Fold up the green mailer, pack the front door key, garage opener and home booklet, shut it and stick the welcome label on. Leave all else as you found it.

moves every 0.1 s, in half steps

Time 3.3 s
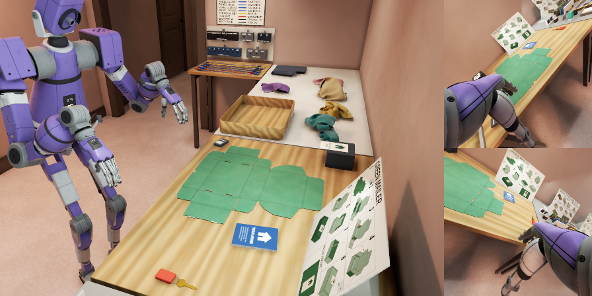C528 R403642475500600500578500437096t515488623i521606624m504606625r487607622e323635500 L446630574500600500422500563096t515512623i521394624m504394625r487393622e396632635

hold
R500510500e501508504 L500508500e503502509
R498528501501500502500e505528509 L498526501501500502500e511506526
R497546503e508550512 L499550503503500503500e521506550
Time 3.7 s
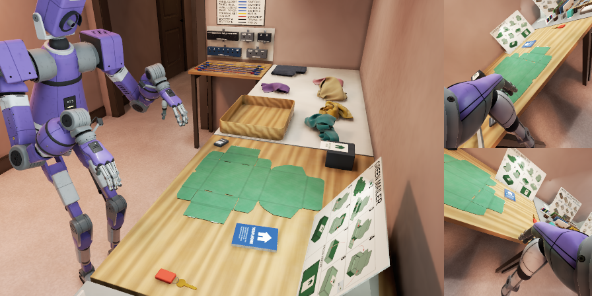C528 R403646475499600501578502437096t515488623i521606624m504606625r487607622e323637501 L445634575499600501422499563096t515512623i521394624m504394625r487393622e397632638

R499550503e508558512 L497572505504500507500e512520542
R500550500e508558512 L494584506505500509500e498536524
R501540497e511552509 L493574504504500507500e492544507
R501526497e518548504 L495552504504500505500e503542501
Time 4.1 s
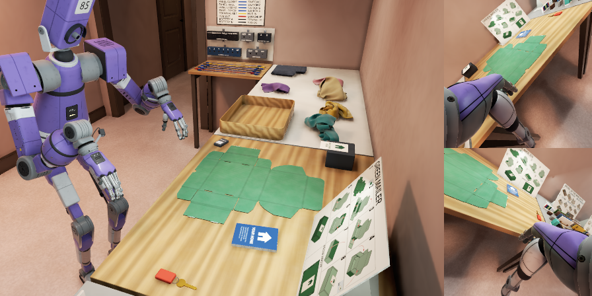C528 R403656475499600501578501437096t515488623i521606624m504606625r487607622e325649504 L444650576494600505423492563096t515512623i521394624m504394625r487393622e397639644

R504508499499500498500e518530502 L496524501e508526499
R502498499e510510503 Le504510499
hold
hold
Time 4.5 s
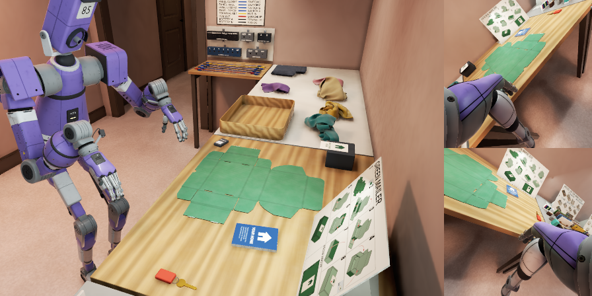C528 R403655475500600500578500437096t515488623i521606624m504606625r487607622e327653504 L444651576493600505423492563096t515512623i521394624m504394625r487393622e398642644

hold
hold
B506501505
B517504514
L504502499 B531508526
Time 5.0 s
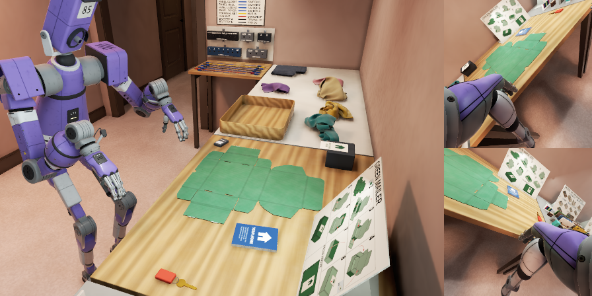C528 R407655475500600500579500438096t515488623i521606624m504606625r487607622e330653503 L445651577493600505422492562096t515512623i521394624m504394625r487393622e399642644

B543512536
B552515543
B558517549
B561518552
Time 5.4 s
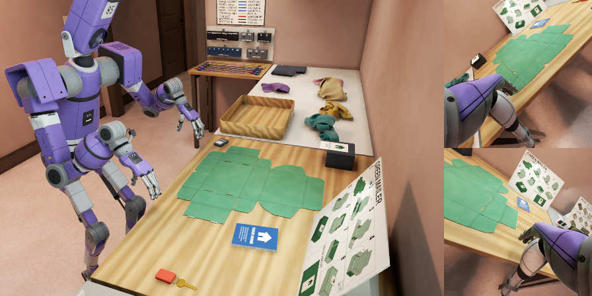C528 R439656477500600500586500448096t515488623i521606624m504606625r487607622e359653496 L465652583493600504415492552096t515512623i521394624m504394625r487393622e411642644

B562518552
B560517550
B553516546
B544513539
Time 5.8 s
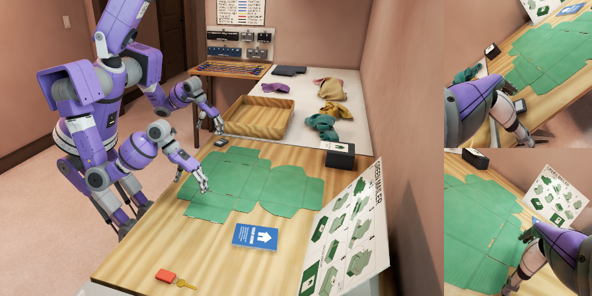C528 R477656484499600500592501461096t515488623i521606624m504606625r487607622e395653491 L488652593492600503408491539096t515512623i521394624m504394625r487393622e424642645

B535510530
B522506518
B509502508
hold
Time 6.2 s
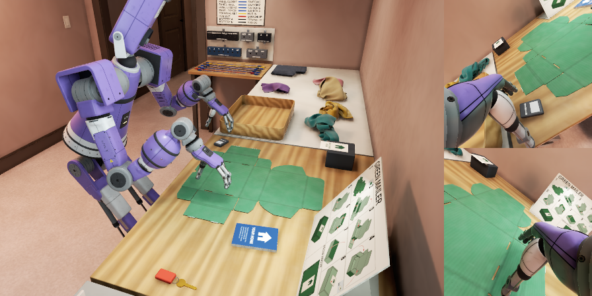C528 R493656489499600500594501467096t515488623i521606624m504606625r487607622e410653491 L496652598491600502406491533096t515512623i521394624m504394625r487393622e430642647

hold
hold
hold
hold
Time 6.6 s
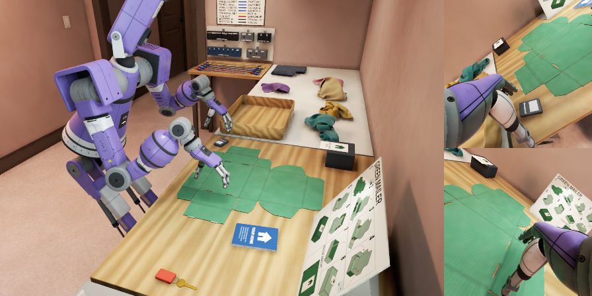C528 R491656489500600500594500467096t515488623i521606624m504606625r487607622e409653491 L495652598492600502406491533096t515512623i521394624m504394625r487393622e429642647

R500500500
hold
hold
hold
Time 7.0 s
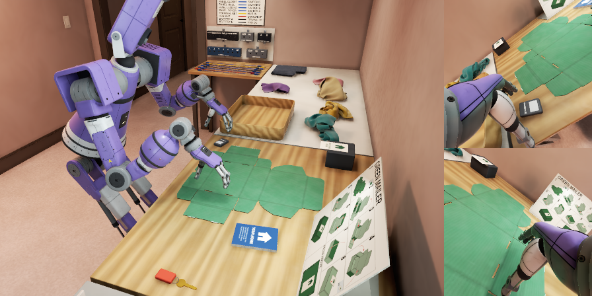C528 R492656489500600500594500467096t515488623i521606624m504606625r487607622e410653491 L495652598492600502406491533096t515512623i521394624m504394625r487393622e430642647

hold
E491504
E467515
E436529
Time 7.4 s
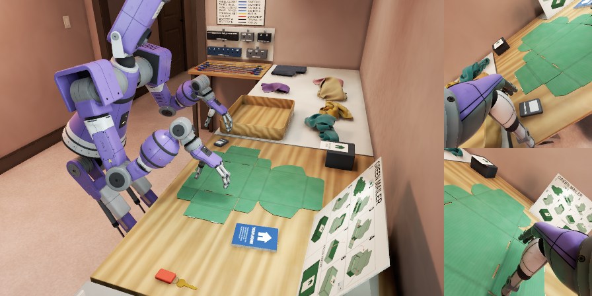C528 R492656489500600500594500467096t515488623i521606624m504606625r487607622e410653491 L495652598492600502406491533096t515512623i521394624m504394625r487393622e430642647

E412540
E408542
E427534
hold
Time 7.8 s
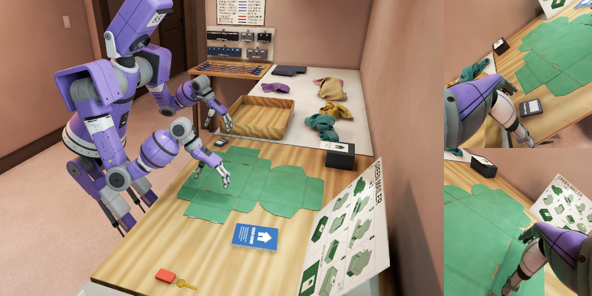C528 R492656489500600500594500467096t515488623i521606624m504606625r487607622e410653491 L495652598492600502406491533096t515512623i521394624m504394625r487393622e430642647

hold
hold
hold
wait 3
Lm500501500
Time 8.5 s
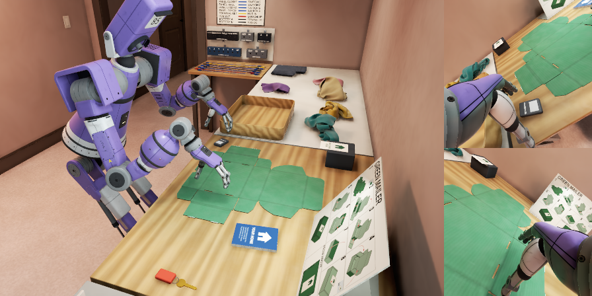C528 R492656489500600500594500467096t515488623i521606624m504606625r487607622e410653491 L495652598492600502406491533096t515512623i521394624m504394625r487393622e430642647

Li498500500m500515500r500508501
Li496500500m500547485r500538496
Li495500500m501556465r502563471
Li496500500m502544453r502555450
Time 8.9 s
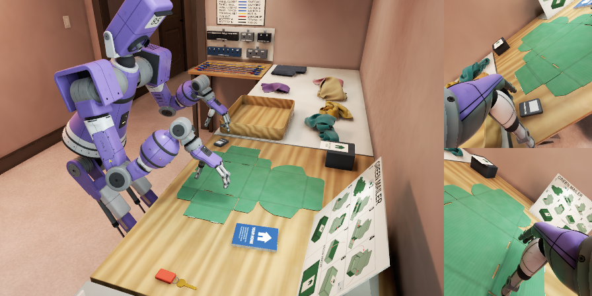C528 R492656489500600500594500467096t515488623i521606624m504606625r487607622e410653491 L495652598492600502406491533077t515512623i517395624m505446602r488445608e430642647

Lm502519463r503530453
Lr501506471
hold
Lm500500498r500499495
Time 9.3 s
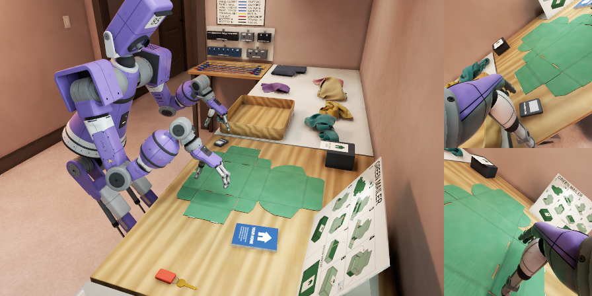C528 R492656489500600500594500467096t515488623i521606624m504606625r487607622e410653491 L495652598492600502406491533072t515512623i515395624m506456575r490460568e430642647

Rm500499500 Lm500500499
Ri498500500m500485500r500492501
Ri496500500m500453485r500462496
Ri495500500m501444465r502437471
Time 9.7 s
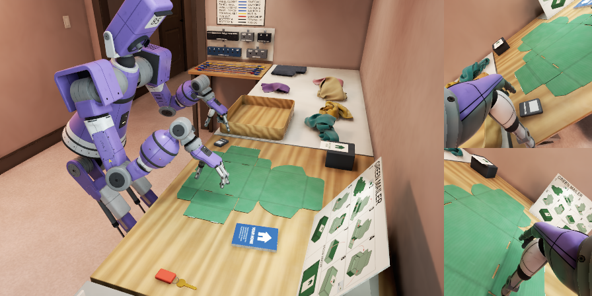C528 R492656489500600500594500467087t515488623i518605624m504574620r487583622e410653491 L495652598492600502406491533072t515512623i515395624m506456574r490460566e430642647

Ri496500500m502456453r502445450
Rm502481463r503470453
Rr501494471
Rr500500490
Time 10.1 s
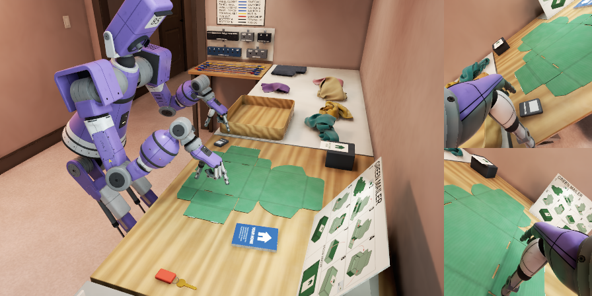C528 R492656489500600500594500467072t515488623i515605624m506544575r490539569e410653491 L495652598492600502406491533072t515512623i515395624m506456574r490460566e430642647

Rr500501495
Rm500500499 L501500497
L505500491498506501500
L514502478496514502500
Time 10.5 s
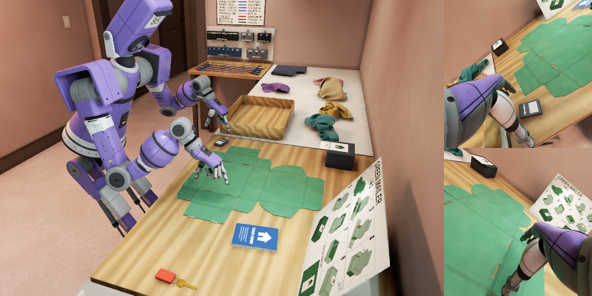C528 R492656489500600500594500467072t515488623i515605624m506544574r490540566e410653491 L496652597491600502407491536072t515512623i515395624m506456574r490460566e430642647

L521504461494524501500
L529504444493532499500
L535502433491540500500e558492488
L541500423488548499500e571486486
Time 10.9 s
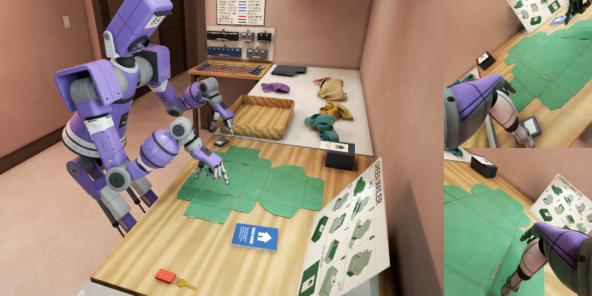C528 R492656489500600500594500467072t515488623i515605624m506544574r490540566e410653491 L502652585491600499419493558072t515512623i515395624m506456574r490460566e440641644

L545496417488550499500e577478486
L548492413488552497500e583472483
L549488422487550495500e579464485
L552486427486548493500e579458485
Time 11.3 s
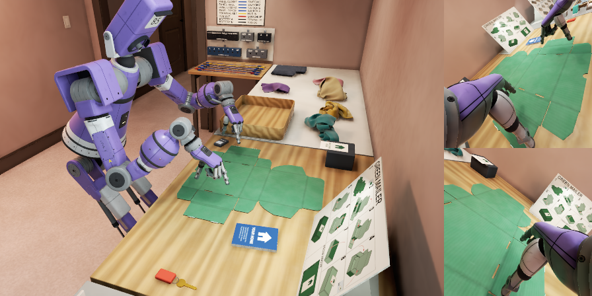C528 R492656489500600500594500467072t515488623i515605624m506544574r490540566e410653491 L512651568492599494445500584072t515512623i515395624m506456574r490460566e457635641

L557482438488542493500e576450488
L559480452489534492500e569444492
L563476464489526490500e559442494
L566474476489520490500e551440496
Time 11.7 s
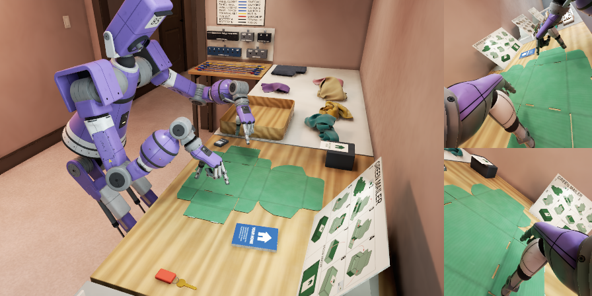C528 R492656489500600500594500467072t515488623i515605624m506544574r490540566e410653491 L525647558496599489466509594072t515512623i515395624m506456574r490460566e472624638

L567474486490514489500e545442497
L564474499492508488500e536448501
L555476505495504489500e528456502
L545480507496502491500e519464502
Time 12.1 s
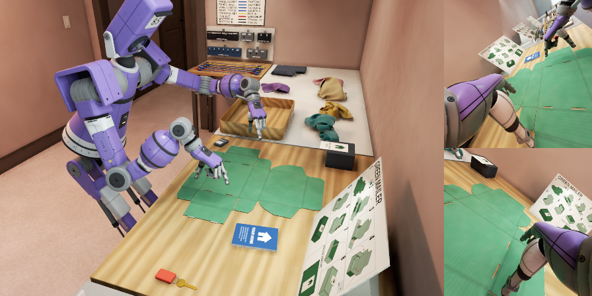C528 R492656489500600500594500467072t515488623i515605624m506544574r490540566e410653491 L538641558502599485473515595072t515512623i515395624m506456574r490460566e480613638

L534484506497500493500e512474501
L522490505e507484501
hold
L503498501499500498500
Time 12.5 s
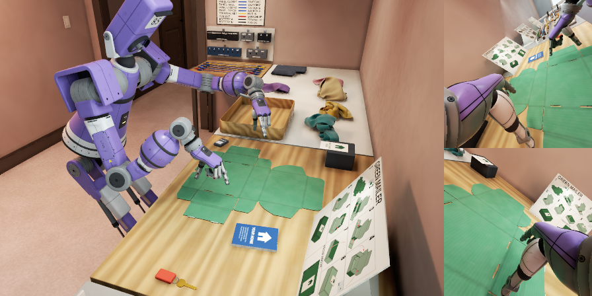C528 R492656489500600500594500467072t515488623i515605624m506544574r490540566e410653491 L542640558504599484473517595072t515512623i515395624m506456574r490460566e482609638

hold
hold
R516498486501484497500t500502501i500493502e502490471 L503508496t500498501i500507502
R531496472500470496500t500507501i500487501e503484450 L508514494t500493502i500513502
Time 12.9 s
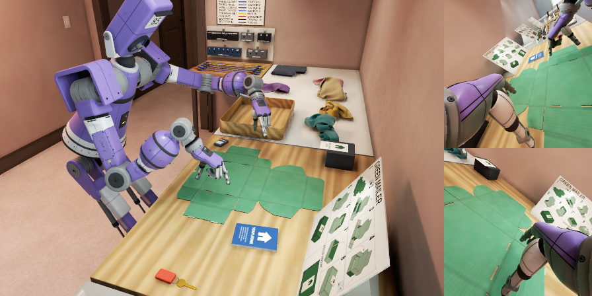C528 R494655488501600500596499474070t515488623i515602625m506544574r490540566e410652489 L542640558505598483473517595069t515512623i515398625m506456574r490460566e482610638

R538496464501462493500t500512501i500484498 L512520492t500488501i500516498
R538496464501462493500t500514501i500488495 L512518492t500487501i500512495
R537494465500462491500i500489487 L513518494t500490500i500510488
R537494465502462490500i500490485 L513516494i500510484
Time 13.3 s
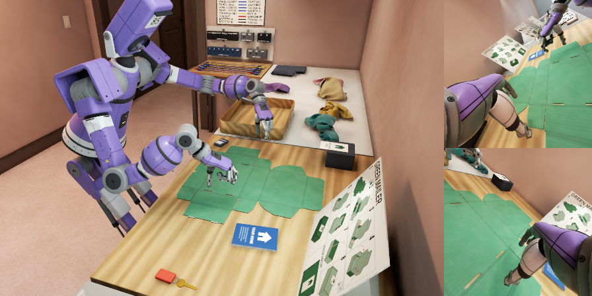C528 R502655481505600502600495501045t515504626i516582617m506544574r490540566e412648480 L545644557505598483473517595045t515497625i515417617m506456574r490460566e483611635

R538496464503462492500t500501497i500496492 L513516494t500498497i500504492
R538496464501464493500t500504493i500498494 L513516494t500495492i500503493
R539494466500462491500t500510486 L513518494t500489485
R537494465500462491500t501512488i500498499 L512518492t501488491i500503499
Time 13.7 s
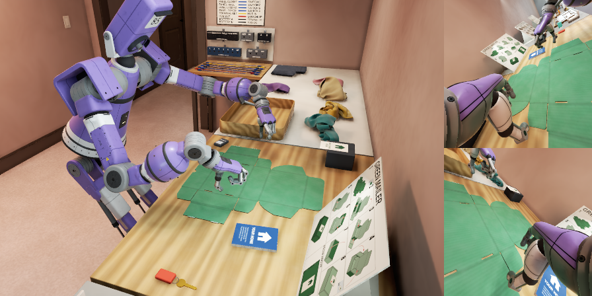C528 R510654474510599505595489528035t516511616i516579608m506544574r490540566e417642472 L548648555505598483473517595034t516488615i516422608m506456574r490460566e484612632

R537494465501462493500t501514499i502491497m500500498r500500498 L510518493t500488501i501510497m500500498r500500498
R537496465501464493500t499498501i500500499m500499500r501500500 L511518495t500503502i500500499m500501500r500501500
R537502470503468492500t499499496i500500499m500500501r500500501 L511522495t500501494i500498499m500500501r500500501
R532510474502472495500t500497491i499505501m500500501r500500501 L513526494t500503491i499494501m500500501r500500501
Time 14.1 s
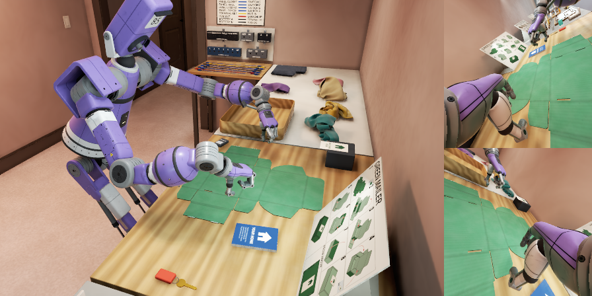C528 R518653467513599509585484551030t516515612i516577607m506543574r490540566e425634467 L550652554505598483473517595030t516485612i516423607m506457574r490460566e484614629

R526524481500478496500 L512536492
R521538488498486496500 L512546492t500500497
R515550495 L510552493
R513552499 L508552494500500500500
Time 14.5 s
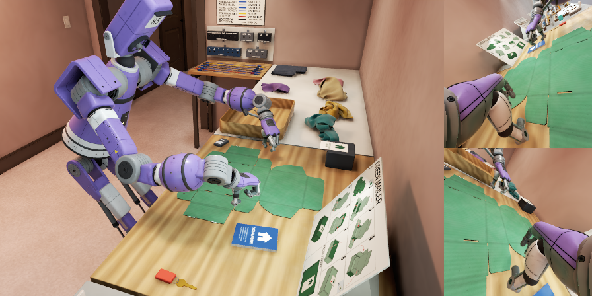C528 R522662465514599510580483558030t516516607i516578608m506544574r490540566e430630467 L552662553505598483473517595030t516484608i516422608m506456574r490460566e484617624

R506536499 L505536496
R503514501 L502514499
hold
hold
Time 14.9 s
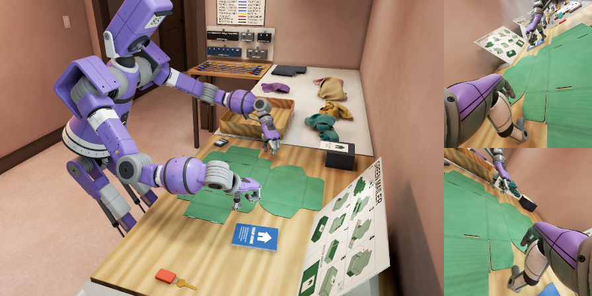C528 R523665465514599510580483558031t516516607i516578608m506544574r490540566e430631468 L553665552505598483473517595030t516484607i516422608m506456574r490460566e484618622

R500526500 L499526498
R500550500 L499550498
R499548503 L498548496
R501524502 L499526498
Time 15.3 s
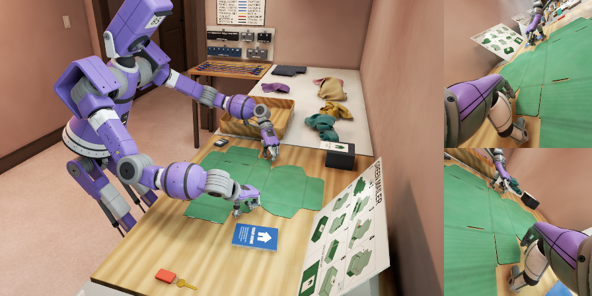C528 R523672465514599510580483558031t516516607i516578608m506544574r490540566e430632469 L553673552505598483473517595030t516484607i516422608m506456574r490460566e483621620

R500510500 L499512498
hold
hold
R503504507 L497504493
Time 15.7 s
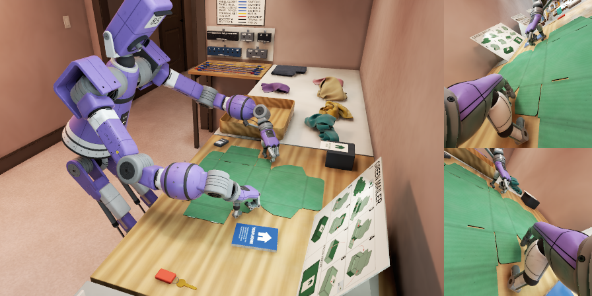C528 R523673465514599509580483558030t516516607i516578608m506544574r490540566e430632470 L552673552505599484473517595030t516484607i516422608m506456574r490460566e483621619

R505502515 L496502486
R507502519t500499500 L494502483
R504502514 L496502486
R502502510 Lt501500500
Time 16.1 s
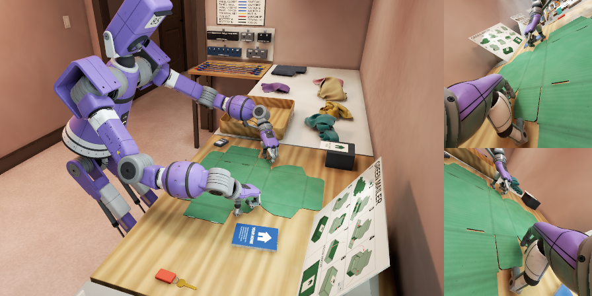C528 R523673467514599509580483558032t514514607i516578608m506544574r490540566e430633471 L552673550505599484473517595031t514485607i516422608m506456574r490460566e483621619

R503502507 L498502490
R503494507 L498496492
R503486507t502501500 L497486493t503499499
R502474510t503502500 L496472491
